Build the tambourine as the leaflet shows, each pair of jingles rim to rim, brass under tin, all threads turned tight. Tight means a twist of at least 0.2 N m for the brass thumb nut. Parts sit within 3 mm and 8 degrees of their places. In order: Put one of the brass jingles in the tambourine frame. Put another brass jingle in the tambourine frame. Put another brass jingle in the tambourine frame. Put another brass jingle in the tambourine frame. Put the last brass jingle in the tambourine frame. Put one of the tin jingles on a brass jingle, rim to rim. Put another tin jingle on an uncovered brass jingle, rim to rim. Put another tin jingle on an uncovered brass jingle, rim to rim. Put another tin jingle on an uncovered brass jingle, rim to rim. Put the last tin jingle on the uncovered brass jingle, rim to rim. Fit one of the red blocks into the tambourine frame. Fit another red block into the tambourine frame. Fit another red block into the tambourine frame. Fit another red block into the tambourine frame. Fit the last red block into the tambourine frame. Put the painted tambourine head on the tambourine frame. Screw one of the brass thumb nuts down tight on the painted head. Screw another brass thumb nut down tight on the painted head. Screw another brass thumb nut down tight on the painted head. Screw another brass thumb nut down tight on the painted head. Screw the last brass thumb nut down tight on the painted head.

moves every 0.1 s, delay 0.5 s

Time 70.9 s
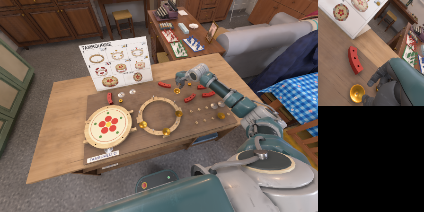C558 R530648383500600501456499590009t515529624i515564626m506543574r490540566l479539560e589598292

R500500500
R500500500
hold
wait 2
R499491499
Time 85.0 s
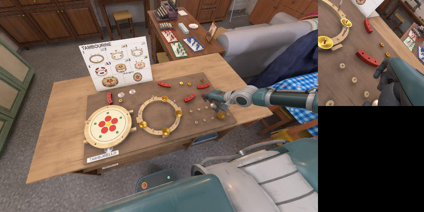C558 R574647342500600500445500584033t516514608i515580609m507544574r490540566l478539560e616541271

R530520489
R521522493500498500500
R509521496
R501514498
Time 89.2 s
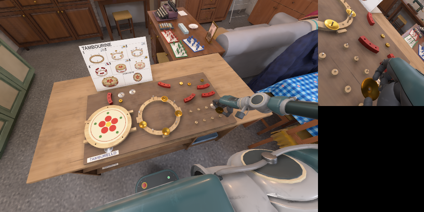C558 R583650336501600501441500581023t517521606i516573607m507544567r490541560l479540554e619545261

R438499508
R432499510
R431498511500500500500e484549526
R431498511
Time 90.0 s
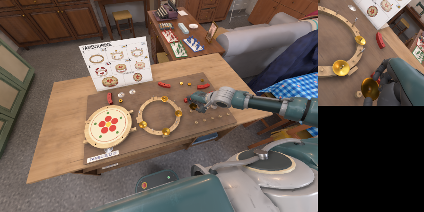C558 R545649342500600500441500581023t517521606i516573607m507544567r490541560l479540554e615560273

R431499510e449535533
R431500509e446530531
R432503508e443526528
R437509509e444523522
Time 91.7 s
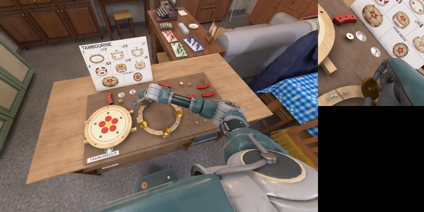C558 R474657354500600500442500581023t517521606i517573607m507544567r490541560l479540554e566605303

hold
hold
hold
R499507499
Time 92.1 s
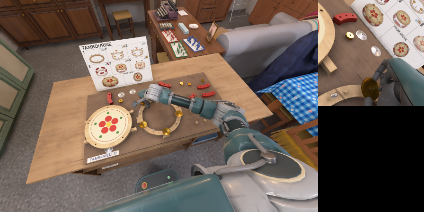C558 R474659354500600500442500581023t517521606i517573607m507544567r490541560l479540554e565606302

R499512499
R499511499
hold
hold
hold
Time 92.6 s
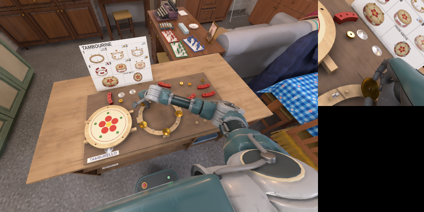C558 R474660354500600500442500581023t517521606i517573607m507544567r490541560l479540554e565606302

Rt500502500i500498499
Rt500501500i500499500
Rt500499500i500501500
Rt500498500i500502500
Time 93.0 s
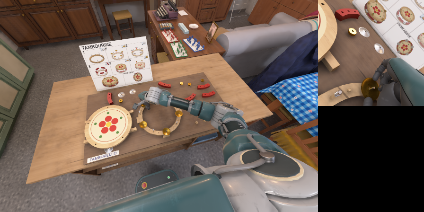C558 R474663354500600500442500581023t517521606i517573607m507544567r490541560l479540554e565607302

Rt499497500i500503500
R500499499t499497500i499503500
R500493498t500497500i500503500m500500503r500500502l500500502
R500484498i500502500m500500505l500500503
R497470500i500501500m500500505
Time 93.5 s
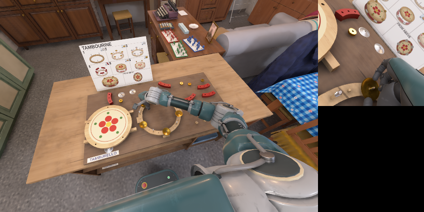C558 R474663354500600500442500581024t516520606i516574607m507544567r490541560l479540554e565607302

R491462503500499500500m500500504r500500502l500500502
R473467513500497500500l500500502e478487521
R456481522500495499500r500500502
R444492529500494499500r499500502
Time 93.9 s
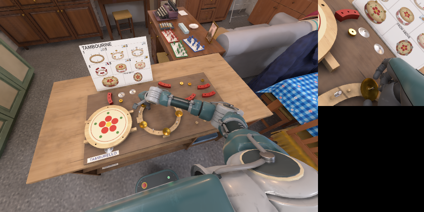C558 R474662354500600500442500581029t516517607i516577607m507544569r490541561l479540555e565607302

R442497530500494500500l500499501
R442499531500495501500r500500502
R444501530501495501500
R450510526501495500500
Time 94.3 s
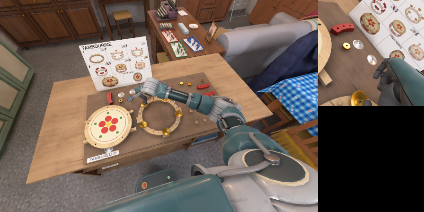C558 R465649359500600500439500579030t516516607i516578607m507544574r490541564l478540558e557602309

R459520521501495500500l501500500
R476526513501496500500
R490523505
R500515500501499501500
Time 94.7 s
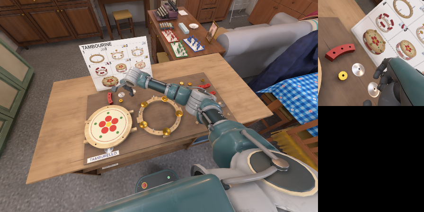C558 R445648369501600499434501575030t516516607i516578607m507544574r490541566l478539559e539599314

hold
hold
R500500499501500500500
hold
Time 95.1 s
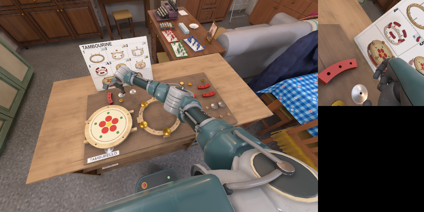C558 R432656377501600499429501570030t516516607i516578607m507544574r490541566l479539559e517595313

hold
R500506498501500501500
R500514498
R500520498502500501500
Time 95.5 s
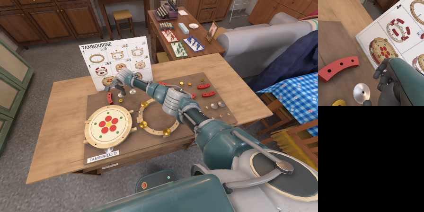C558 R431658377500600500428500570030t516516607i516578607m507544574r490541566l479539559e515596312

R500519499
R501516499
R500510499
R499504499
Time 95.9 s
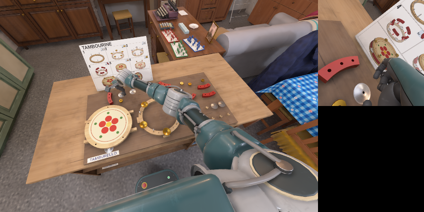C558 R432661377500600501428499570030t516516607i516578607m507544574r490541566l479539559e515597312

hold
hold
Rt500502500i500497500
Rt501505499i501495500
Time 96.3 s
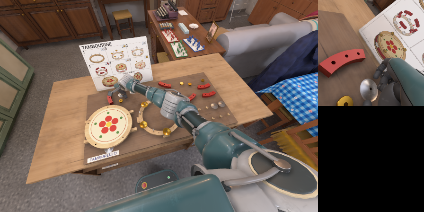C558 R432667377499600502428498570030t516516607i516578607m507544574r490541566l479539559e513598310

hold
Rt501505500i501495500
Rt500502500i500498500
Rt500501500r500500499
Rt500504500i500496499m500500498r500500497l500500498
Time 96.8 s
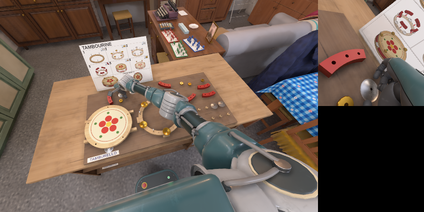C558 R431667378499600502428498570029t516516607i516577607m507544574r490541566l479539559e512598310

R500501498t500506499i501494498m500500497
R500496498m500500497r500500497l501500497
R501489498i501493498m500500497r500500497
R501475499m500500497l501501498e512493508
R503463497m500500497r500500497l500500498e518490512
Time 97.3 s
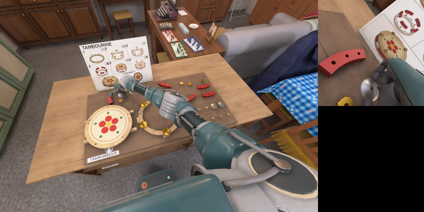C558 R431667378499600502428498570024t516519606i517573608m507544573r490541565l479539559e512598310

R515457490
R530460481499500500500m500500497r500500497l500500498
R547473473
R556487467498500499500m500500497r499501498l500501498
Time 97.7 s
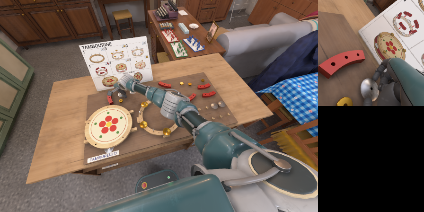C558 R432665377499600502428498570024t516520607i517573608m507544570r490541562l479539556e513598310

R562499463
R561501463
R557510466499500499500m500501498r500501499l500501499
R549518471e550501480
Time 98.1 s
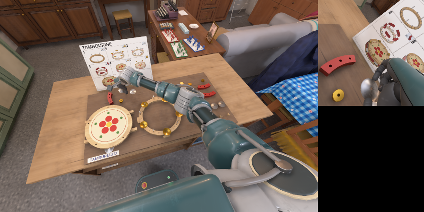C558 R439649373499600503429497570024t516519607i517573608m507544566r491541559l479540553e527597314

R531525481498500499500
R513525491r500501499
R501518497
hold
